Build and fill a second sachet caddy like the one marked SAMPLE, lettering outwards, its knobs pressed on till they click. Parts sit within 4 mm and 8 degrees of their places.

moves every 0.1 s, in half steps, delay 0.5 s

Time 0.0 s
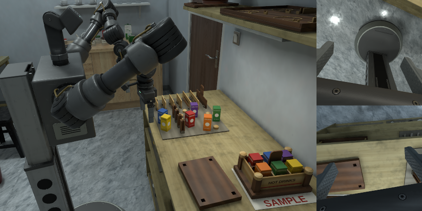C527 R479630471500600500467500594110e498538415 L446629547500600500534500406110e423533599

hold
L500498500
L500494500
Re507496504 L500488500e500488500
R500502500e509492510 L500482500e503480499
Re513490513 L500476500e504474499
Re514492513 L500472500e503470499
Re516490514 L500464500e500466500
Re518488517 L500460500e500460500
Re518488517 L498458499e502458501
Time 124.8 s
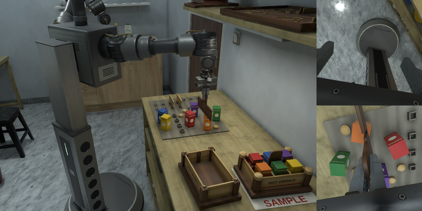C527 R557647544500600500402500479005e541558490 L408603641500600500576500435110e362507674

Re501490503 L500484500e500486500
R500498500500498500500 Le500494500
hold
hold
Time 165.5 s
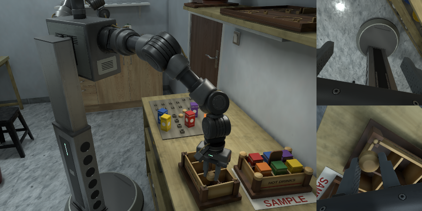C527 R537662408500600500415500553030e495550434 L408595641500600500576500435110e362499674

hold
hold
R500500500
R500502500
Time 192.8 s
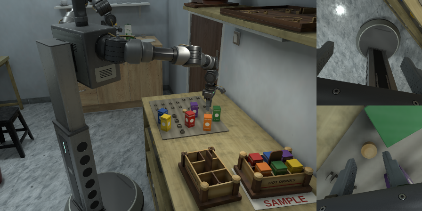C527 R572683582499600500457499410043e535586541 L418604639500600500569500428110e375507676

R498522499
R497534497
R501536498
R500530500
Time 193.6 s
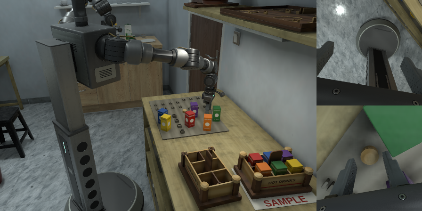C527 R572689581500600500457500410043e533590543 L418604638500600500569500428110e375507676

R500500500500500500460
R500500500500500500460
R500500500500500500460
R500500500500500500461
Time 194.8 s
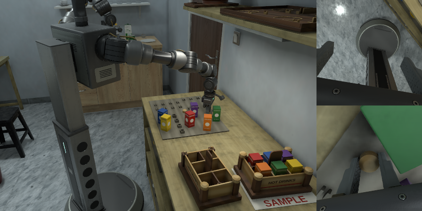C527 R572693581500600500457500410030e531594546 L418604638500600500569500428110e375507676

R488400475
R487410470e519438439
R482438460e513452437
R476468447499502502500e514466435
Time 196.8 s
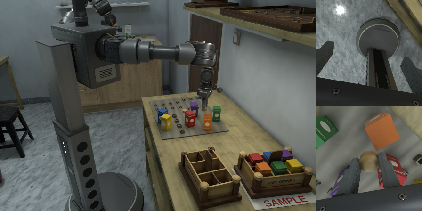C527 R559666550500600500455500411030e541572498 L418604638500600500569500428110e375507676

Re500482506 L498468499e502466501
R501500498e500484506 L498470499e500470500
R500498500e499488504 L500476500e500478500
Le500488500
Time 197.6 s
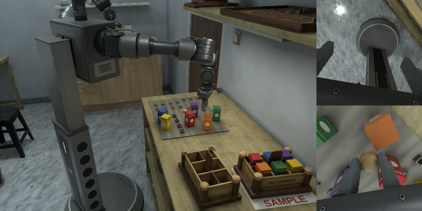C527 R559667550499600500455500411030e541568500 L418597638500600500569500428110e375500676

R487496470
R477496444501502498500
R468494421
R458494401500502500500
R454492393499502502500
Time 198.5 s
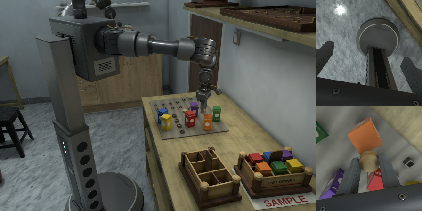C527 R555666541501600500454500411030e539566490 L418595639500600500569500428110e375499676

R451494388
R450494388499502502500
R451492388
R451492388500504500500e409484414
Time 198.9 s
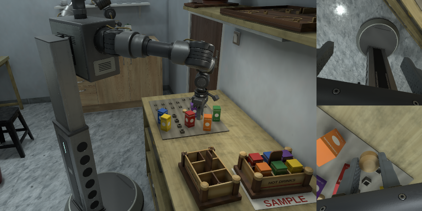C527 R546664520500600500453500412030e532565469 L418595638500600500569500428110e375499676

R451492388e402488416 Le500500500
R453492391500502500500e399490425
R454492393500502500500e399486436
R458496401e408484447
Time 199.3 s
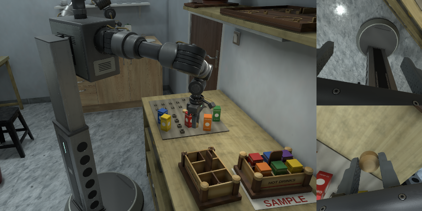C527 R537663498500600500452500412030e519563449 L418595638500600500569500428110e375499676

R464508420e431492462
R475520443500502500500
R489526471
R496524488
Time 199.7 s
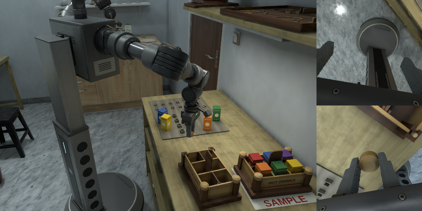C527 R528662476500600500450500413030e500560432 L418595638500600500569500428110e375499676

R501514498
R500504500498500499500
hold
hold
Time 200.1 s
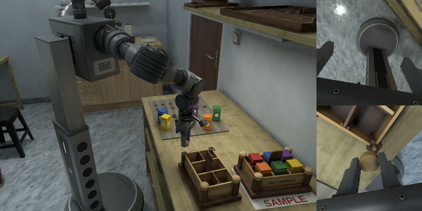C527 R521663460500600500449500414030e486558424 L417595638500600500569500428110e375499676

hold
R501512503
R501522503
R502526501
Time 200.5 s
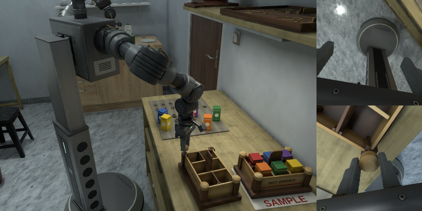C527 R521666458500600500449500414030e486558424 L418595638500600500569500428110e375499676

R500520500502500501500
R500518500
R499514502
R500510500
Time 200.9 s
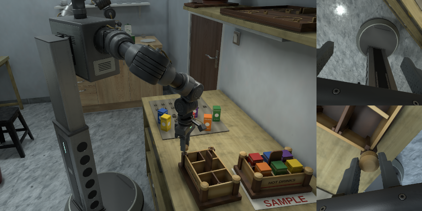C527 R521666458500600500449500414030e487559425 L418595638500600500569500428110e375499676

hold
hold
hold
R500504500500500500510
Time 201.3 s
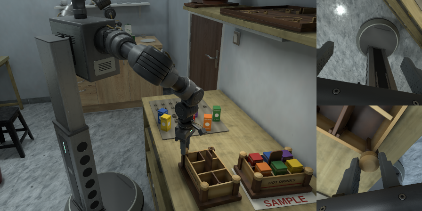C527 R521671459500600500449500414030e489560426 L418595638500600500569500428110e375499676

hold
hold
R500502500
R500498500
R498488499
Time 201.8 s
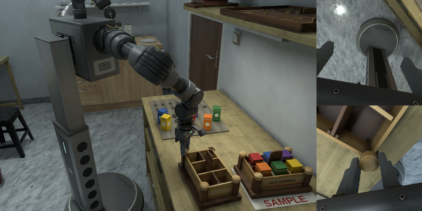C527 R521672459500600500449500414030e490560426 L418595638500600500569500428110e375499676

R498480499
R500474500
R500474500e484498492
R500482500
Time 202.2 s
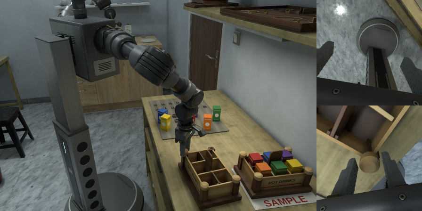C527 R521672459500600500449500414040e490560426 L418595638500600500569500428110e375499676

R500492500
hold
R500500500500500500460
hold
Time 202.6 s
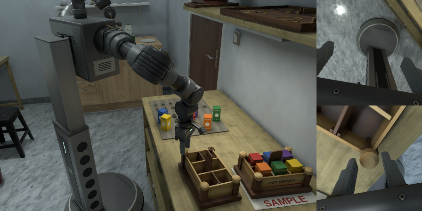C527 R521669459500600500449500414040e489559425 L418595638500600500569500428110e375499676

hold
hold
hold
hold
hold
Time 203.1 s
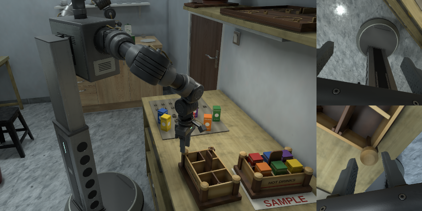C527 R521667459500600500449500414040e487559425 L418595638500600500569500428110e375499676

R500504500
R500510500
R499514502
R499516502
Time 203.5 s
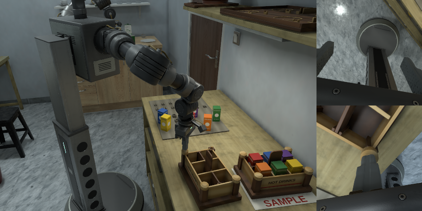C527 R521667459500600500449500414000e487559425 L418595638500600500569500428110e375499676

R500522500
R501528498
R500532500
R500536500
hold
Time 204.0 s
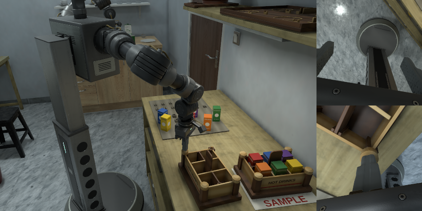C527 R521668459500600500449500414000e487559425 L418595638500600500569500428110e375499676

hold
hold
R502520494
R502504494
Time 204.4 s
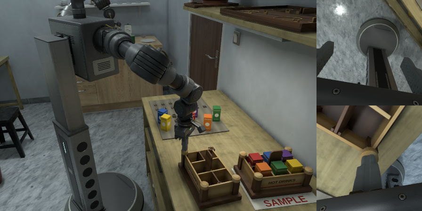C527 R521668459501600500449500414000e488559425 L417595639500600500569500428110e375499676

R503474499
R501444503501500503500e472488490
R500430513
R497440527500500500540
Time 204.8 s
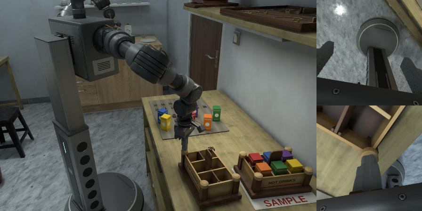C527 R520668459502600499449500414000e488559425 L416595639500600500569500428110e375499676

R503470554500498500540
R511496580500498500540
R518512603499498502533
R518516616499498502500
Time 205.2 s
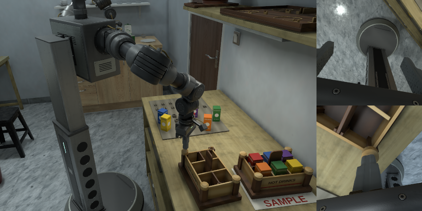C527 R521664458500600500449500414000e486558424 L419595638499600500569500428110e375499676

R513514623
R511512624500498500500
R511512622500496500500
R515514623
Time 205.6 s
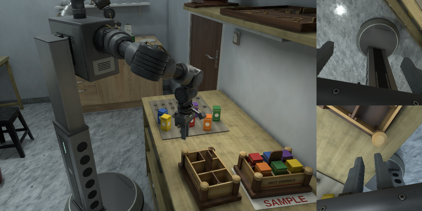C527 R521656468501600500449500414025e489557426 L417595638500600500569500428110e375499676

R517516624
R515516623502498501500e580520614
R513514623e571516621
R512512625501496498500e563514625
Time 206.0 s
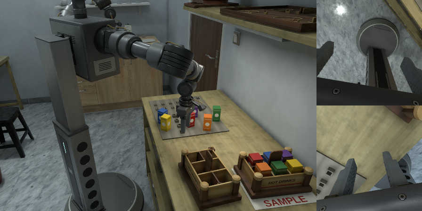C527 R524659491500600500450499413044e510560440 L418595638500600500569500428110e375498676

R514514621e552512626
R513516623e542516624
R516514622500498500500e532516623
R516514622e523518620
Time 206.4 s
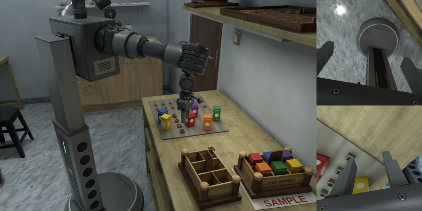C527 R527662514499600500452499412044e527565461 L418595638500600500569500428110e375499676

R514516621500496500500e514516619
R514522621e506518618
R512530618e498522618
R513538616503498499500e490528617
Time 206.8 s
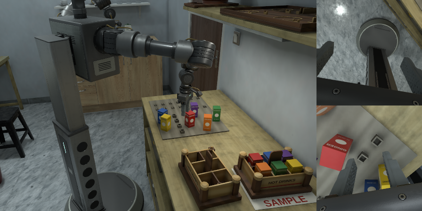C527 R529665538500600500453500412044e538567486 L418595638500600500569500428110e375499676

R512542614
R514542608500498500500
R511546591500498500500
R507548566
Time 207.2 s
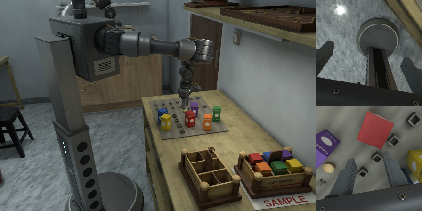C527 R532668562500600500455499411044e541571510 L418595638500600500569500428110e375499676

R505542534
R502532511
R502516501
hold
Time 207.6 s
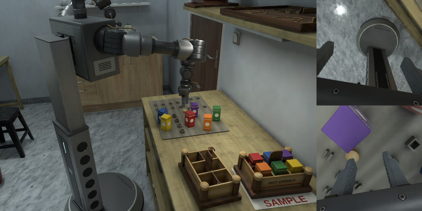C527 R534676584499600500456500410044e538576532 L418595638500600500569500428110e375499676

hold
hold
R500510500
R500522500
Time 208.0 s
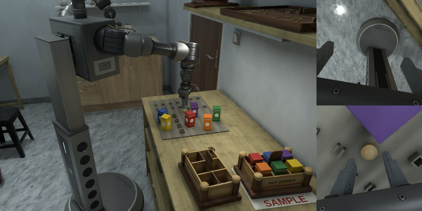C527 R535684593499600500457499410044e533582542 L418595639500600500569500428110e375499676

R498534499
R500534500
R500528500
R500518500
